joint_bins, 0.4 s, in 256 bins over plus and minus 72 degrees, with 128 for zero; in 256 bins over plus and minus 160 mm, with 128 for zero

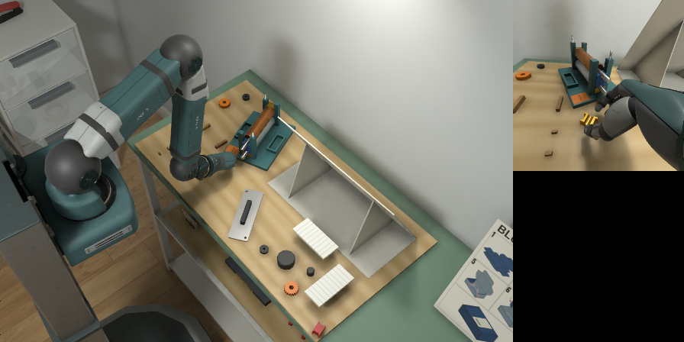R joints -14 70 124 -62 47, 484 145 41, 20 51 -84, 93 -37 0, 19, tips 15 23 125, 15 71 125, 7 43 74. Torso joints 855. Base. Camera -48 -895 1467, 33 52 -78, 83 -56 -2

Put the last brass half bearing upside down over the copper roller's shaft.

128 130 128 123 134 51 128 128 128 128 128 128 128 128 128 128 128 128 128
